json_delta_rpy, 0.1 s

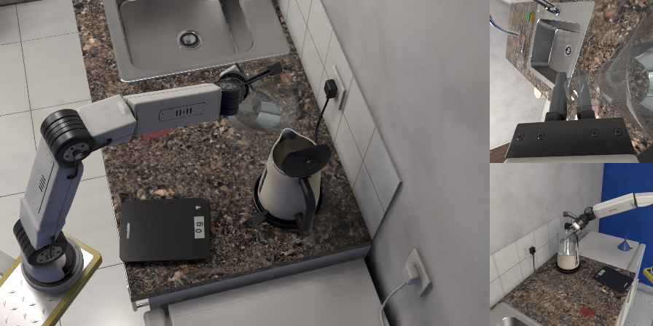R 649 -170 340, 80 24 -55, -20 -76 -62, 10. Camera -251 -624 1591, 47 22 -85, 50 -87 5

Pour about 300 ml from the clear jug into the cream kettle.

{"arm": {"grip": 0.00}}
